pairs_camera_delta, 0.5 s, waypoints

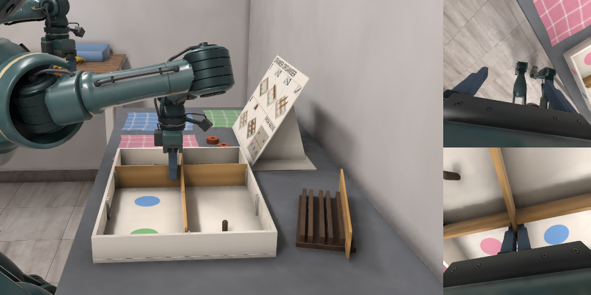R -123 65 1286, -2 95 32, 10 32 -94, 5. L -463 -194 1469, -2 95 32, 73 23 -65, 110. Base. Camera 1321, 2 -95 -32

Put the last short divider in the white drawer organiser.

R: position x=+1 y=+1 z=+0 grip=+29 | L: position x=+1 y=+0 z=+0 rotation rx=+0.0 ry=+0.0 rz=+0.1 | base forward=+0 left=+0 turn_left=+0.0
